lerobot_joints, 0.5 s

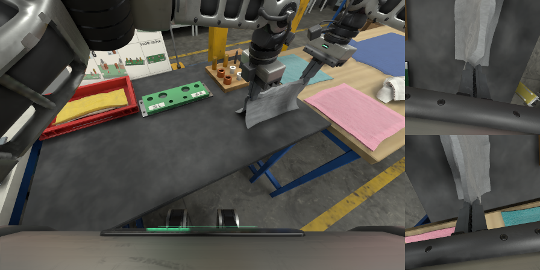R joints 98 47 -97 59 -77 92 -100, 544 -355 927, -4 14 -99, 92 38 2, 2. L joints 107 -15 -108 58 -65 72 2, 458 -158 927, 7 -12 -99, -92 -39 -2, 2. Torso joints 342. Base. Head 0 55. Camera 112 0 1204, 57 0 -82, 0 -100 0
{"right_j1.pos": 97.8, "right_j2.pos": 46.8, "right_j3.pos": -96.8, "right_j4.pos": 59.3, "right_j5.pos": -76.7, "right_j6.pos": 92.3, "right_j7.pos": -100.1, "right_grip.pos": 2, "left_j1.pos": 107.1, "left_j2.pos": -15.1, "left_j3.pos": -108.2, "left_j4.pos": 58.2, "left_j5.pos": -64.9, "left_j6.pos": 72.3, "left_j7.pos": 1.5, "left_grip.pos": 2, "t1.pos": 342.3, "forward.pos": 0.0, "left.pos": 0.0, "turn_left.pos": 0.0, "pan.pos": 0.0, "tilt.pos": 54.9}

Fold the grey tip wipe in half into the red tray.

{"right_j1.pos": 107.2, "right_j2.pos": 54.1, "right_j3.pos": -97.1, "right_j4.pos": 77.3, "right_j5.pos": -74.4, "right_j6.pos": 94.0, "right_j7.pos": -81.5, "right_grip.pos": 1, "left_j1.pos": 116.4, "left_j2.pos": -6.2, "left_j3.pos": -105.3, "left_j4.pos": 70.9, "left_j5.pos": -62.8, "left_j6.pos": 74.6, "left_j7.pos": -2.2, "left_grip.pos": 1, "t1.pos": 342.0, "forward.pos": 0.0, "left.pos": 0.0, "turn_left.pos": 0.0, "pan.pos": 0.0, "tilt.pos": 54.9}
